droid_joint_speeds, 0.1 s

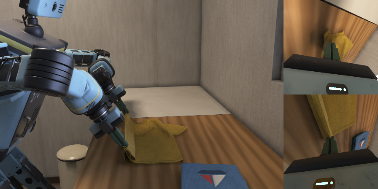R joints 129 47 -124 138 -139 73 14, 449 -204 868, 56 -2 -83, 83 0 56, 3. L joints 109 49 -101 138 40 -83 4, 444 179 869, 55 -1 -84, 84 -1 55, 4. Torso joints 401. Base. Camera 500 -1097 1262, 2 97 -24, 100 -3 -3

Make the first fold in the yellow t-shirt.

[-0.20, -0.03, -0.07, 0.09, -0.15, 0.11, 0.14, 1.00, -0.20, -0.01, -0.13, 0.13, -0.32, -0.08, 0.18, 0.95, 0.000, 0.000, 0.000, 0.00]
